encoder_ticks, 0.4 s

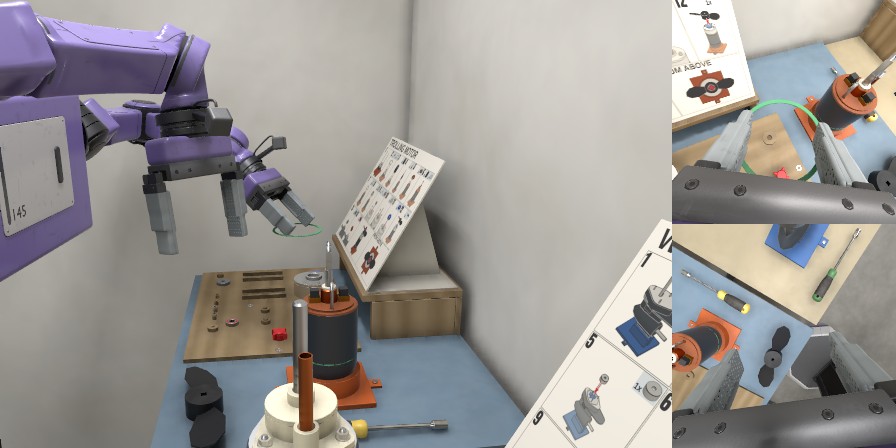R joints 123 46 77 121 -37 -113 -31, 413 -146 335, 13 -12 -98, -63 -77 0, 94. L joints 132 91 40 138 43 48 26, 489 247 248, 70 -30 -64, -40 -92 0, 66. Torso joints 746. Base. Camera 598 -827 535, -3 97 -26, 100 3 0
3450,2570,2927,3430,1628,764,1694,94,3554,3079,2499,3615,2536,2595,2341,66,746,0,0,2048

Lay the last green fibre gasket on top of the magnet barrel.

3449,2570,2928,3430,1628,765,1694,94,3555,2749,2606,3533,2621,2567,2556,67,746,0,0,2048
